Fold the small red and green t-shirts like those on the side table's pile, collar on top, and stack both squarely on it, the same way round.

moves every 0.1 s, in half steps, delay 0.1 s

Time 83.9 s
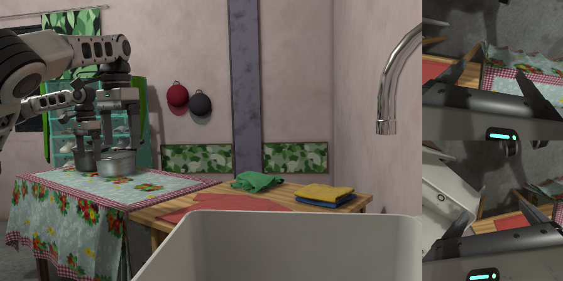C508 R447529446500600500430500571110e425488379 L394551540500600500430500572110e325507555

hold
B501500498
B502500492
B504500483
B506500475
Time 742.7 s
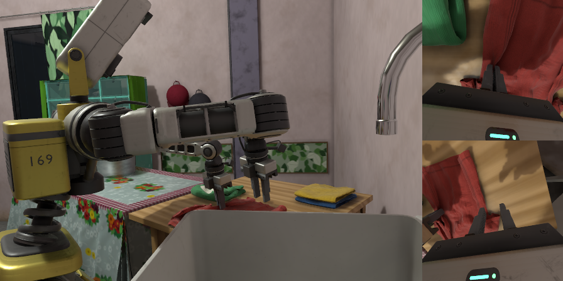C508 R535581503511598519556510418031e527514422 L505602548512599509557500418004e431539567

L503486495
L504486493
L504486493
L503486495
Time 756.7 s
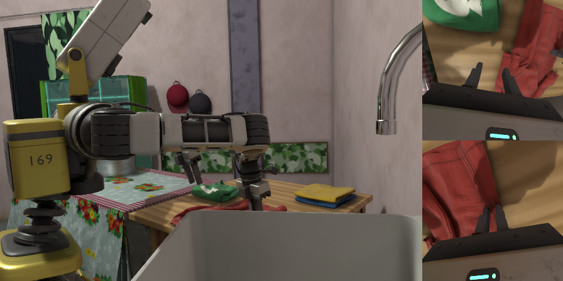C508 R534603517513599508556500417014e522525444 L483580555526597506556490418044e403531581

R502502501500500500493
R503502499500500500493
R500502500500500500495
hold
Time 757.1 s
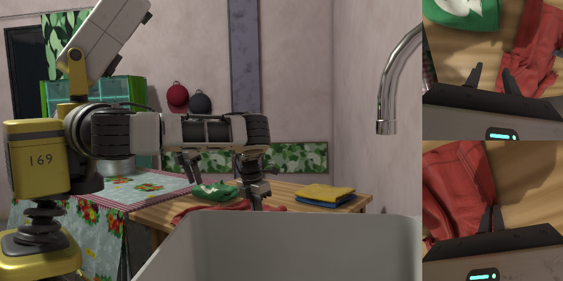C508 R534603517513599508556500417005e522525444 L483580555526597506556490418044e403531581

hold
hold
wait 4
R499496502
R498490503
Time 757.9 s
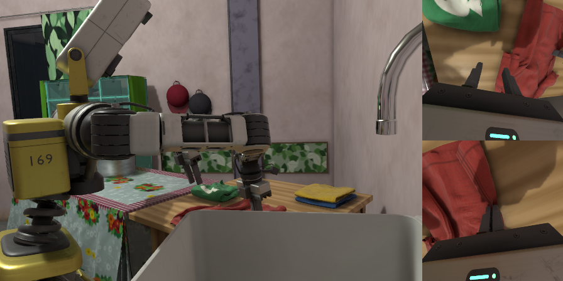C508 R534602517513599508556500417003e522525444 L483580555526597506556490418044e403531581

R497486505
R497486505
R497486505
R497484505
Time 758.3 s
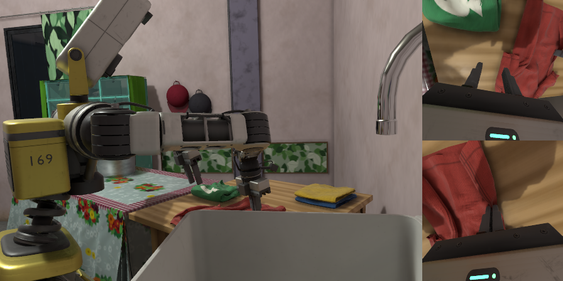C508 R533600518513599508556500417003e522523445 L483580555525597506556490418044e403531581

R496484507
R497486505
hold
hold
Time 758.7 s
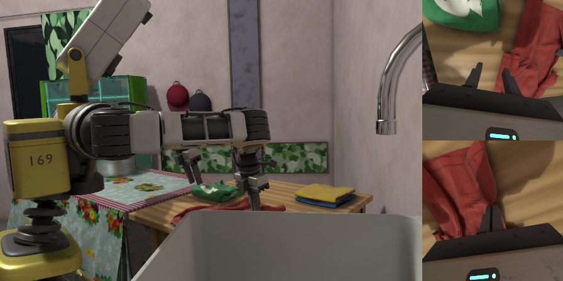C508 R533597519513599508556500417003e522522445 L483580555526597506556490418044e403531581

R500500500
hold
R500502500
R501510498
R502518497
R505518496
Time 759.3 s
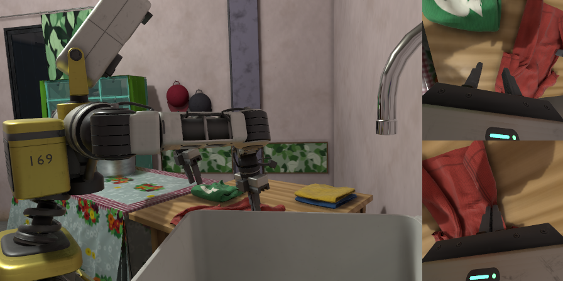C508 R533598518513599508556500417003e522522445 L483580555526597506556490418044e403531581

R504512498500500500510
R500506500500500500506
hold
R499500502500500500507
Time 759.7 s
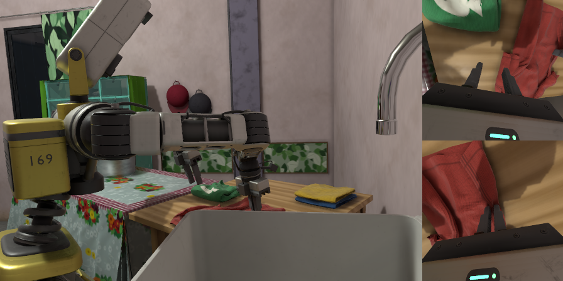C508 R533600518513599508556500417007e522524445 L483580555526597506556490418044e403531581

hold
R499500502
R499500502500500500494
R500500500
R501500498500500500493
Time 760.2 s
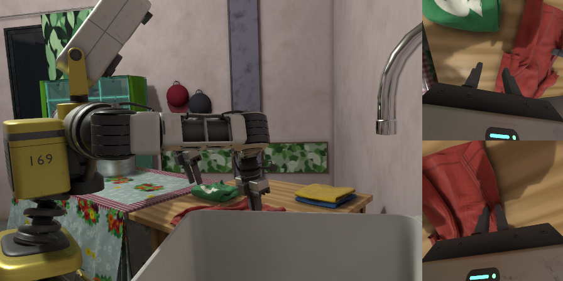C508 R533600518513599508556500417014e521524445 L483580555526597506556490418044e403531581

hold
R501500498500500500495
hold
hold
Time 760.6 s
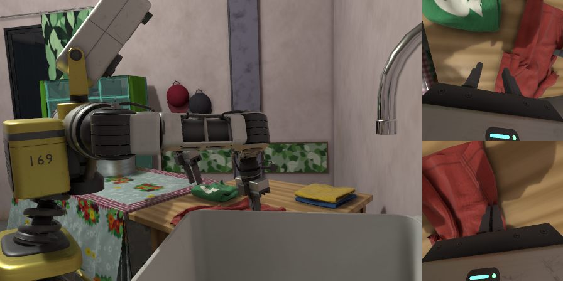C508 R533600518513599508556500417003e522524445 L483580555526597506556490418044e403531581

hold
R499494502
R497488505
R496484507
R496486507
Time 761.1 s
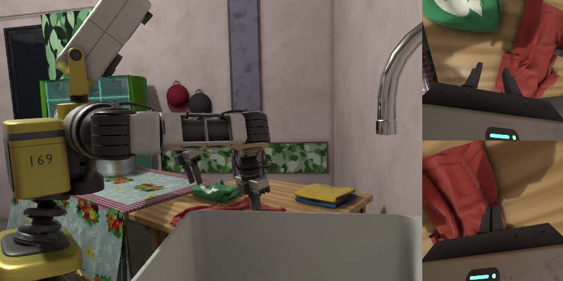C508 R533599518513599508556500417003e522523445 L483580555525597506556490418044e403531581

R494486506
R494488506
R498492503
hold
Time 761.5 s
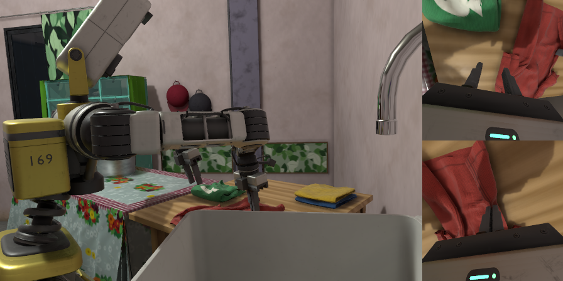C508 R532596520513599508556500417003e521522446 L483580555526597506556490418044e403531581

R500500500
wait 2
R497500505503500502500
R491500511505500503500
R490500513504500505500
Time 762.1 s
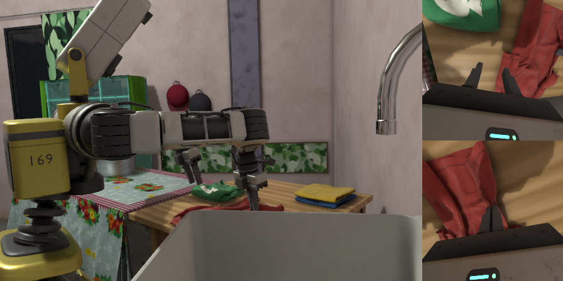C508 R532596520512599509556501417003e521522446 L483580555526597506556490418044e403531581

R490500513506500506500
R493500512507500504500
R493500512507500504500
R490500513507500504500
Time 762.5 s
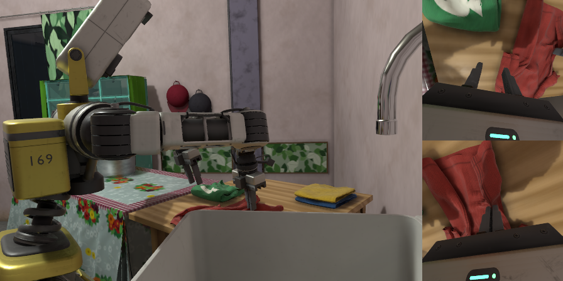C508 R530596523509599513556506418003e521523446 L483580555525597506556490418044e403531581

R490502513507500504500
R493504512507500504500
R493504512506500506500e499500502
R491506511506500506500
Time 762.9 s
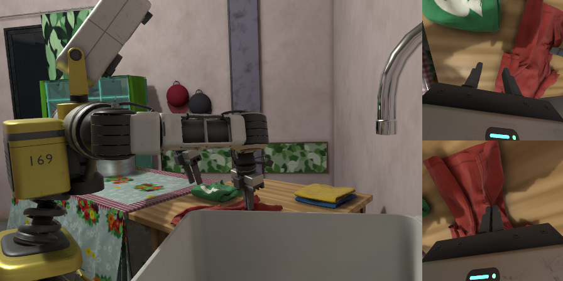C508 R528596526506598518556512418003e521524446 L483580555526597506556490418044e403531581

R491506511507500504500
R492508509507500504500
R494508510507500504500
R496506507
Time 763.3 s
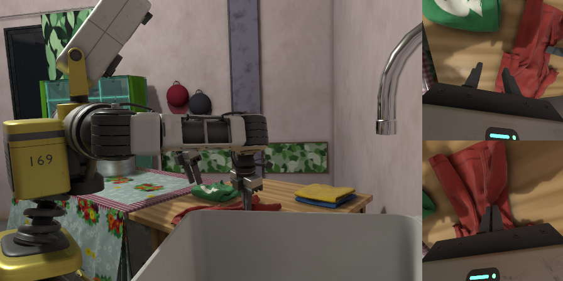C508 R526597528503597523556518419003e521525446 L483580555526597506556490418044e403531581

hold
hold
hold
R499504502
R498506503
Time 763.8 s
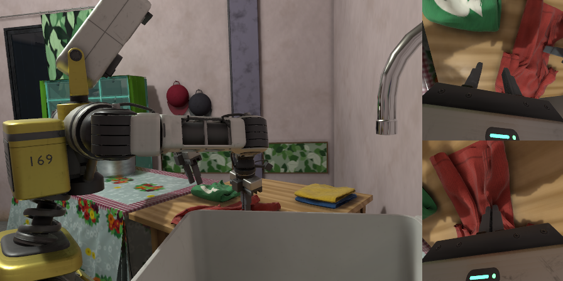C508 R526598529502597525555520419003e521526446 L483580555526597506556490418044e403531581

R497508505
R498506503500500500510
R498504503500500500506
hold
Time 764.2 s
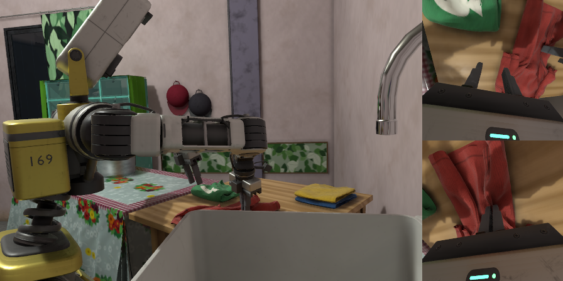C508 R525600530502597524555519419013e520526447 L483580555526597506556490418044e403531581

R498502503500500500509
R498502503
R494502506
R491500511
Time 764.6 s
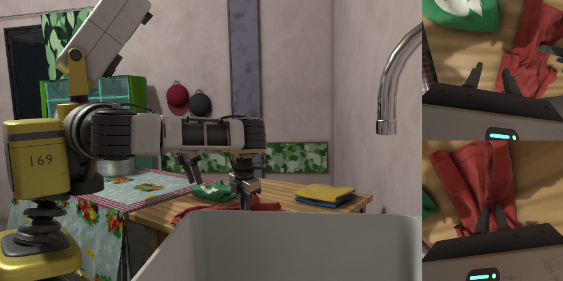C508 R525600531502597524555519419016e520527448 L483580555526597506556490418044e403531581

R491500511
R494500510
R497490505
R499478502
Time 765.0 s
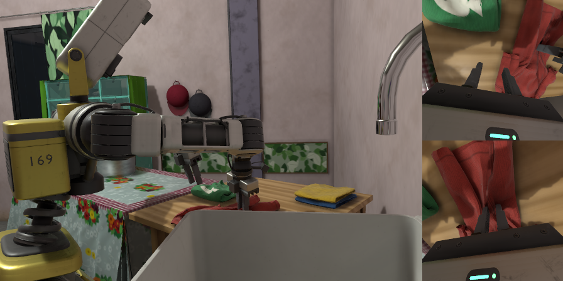C508 R523600533502597524555519419016e519527450 L483580555525597506556490418044e403531581

R501462498
R500454496
R501452494
R502460492500500500506
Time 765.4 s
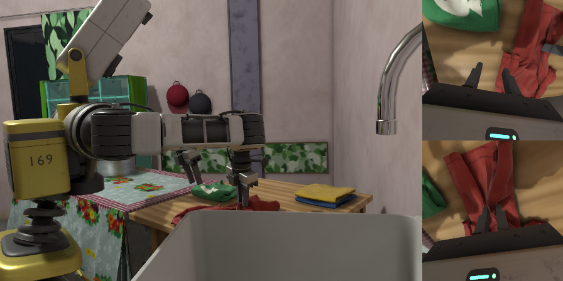C508 R523593533502597525556520419016e520523449 L483580555526597506556490418044e403531581

R501468491498500499500
R499476490495500497510
R498480487496500495500
R498482483496500495505
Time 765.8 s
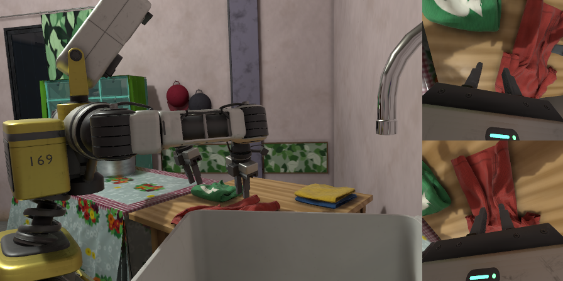C508 R523585531503597523556518419027e521519447 L483580555526597506556490418044e403531581

R499482478496500495500
R496484475494500494506
R494484471494502494500
R493484468496502495505
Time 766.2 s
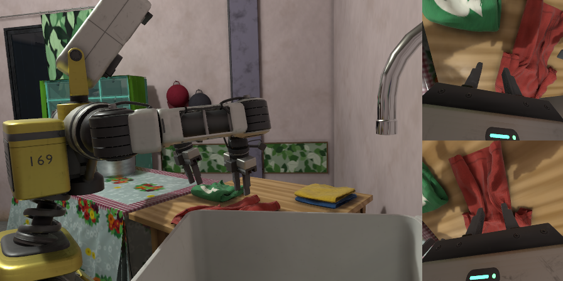C508 R523582526507598520556513418038e522515444 L483580555526597506556490418044e403531581

R493486464496500495500
R493488459496500495506
R490490457496500495500
R490490457496500495506
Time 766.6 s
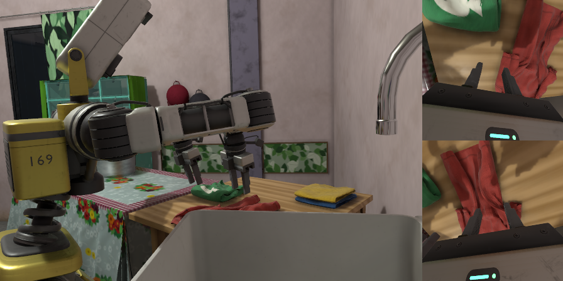C508 R521578518511598517556508418049e524511439 L483580555526597506556490418044e403531581

R490492453494500494500
R490494450494500494505
R486496448495500497500
R488498449495500497500
